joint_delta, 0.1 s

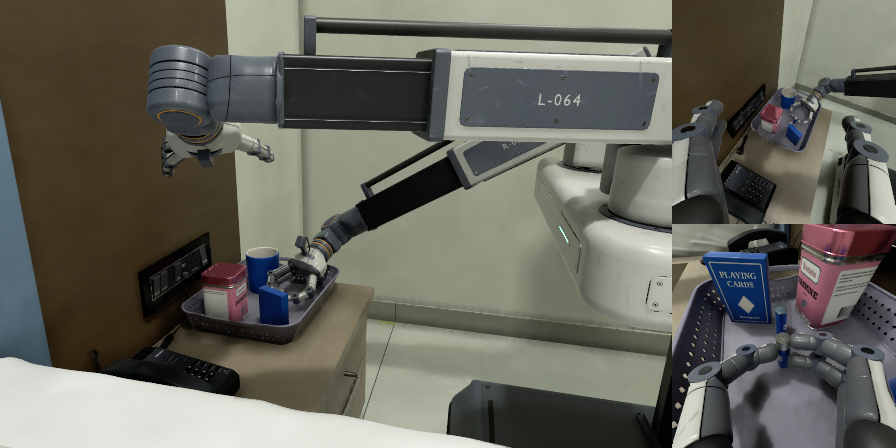R joints 17 58 239 70 -75 -32, 665 -123 33, 31 85 -42, 95 -32 7, 9, tips 0 -14 130, 12 13 129, -12 11 131. L joints 19 92 127 63 -89 6, 647 140 386, 32 -84 -45, -92 -38 6, 126, tips 0 75 145, 12 -74 147, -12 -74 147. Torso joints 370. Camera 280 801 507, 25 -92 -29, -96 -27 0

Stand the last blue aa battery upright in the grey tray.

R500500500500501500491t500501499i500499499m500498499
